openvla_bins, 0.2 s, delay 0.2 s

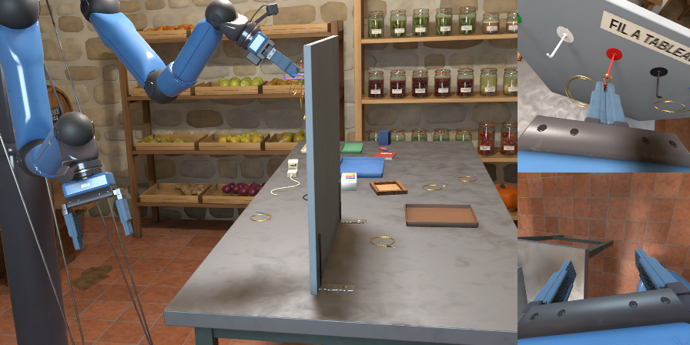R -313 129 1275, 27 96 -4, -96 27 2, 94. L 85 -249 1548, 80 60 5, -6 16 -99, 4. Base. Camera 1394, -5 -97 -24

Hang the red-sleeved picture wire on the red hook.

128 128 128 128 128 128 255 131 131 128 128 129 123 0 128 128 128
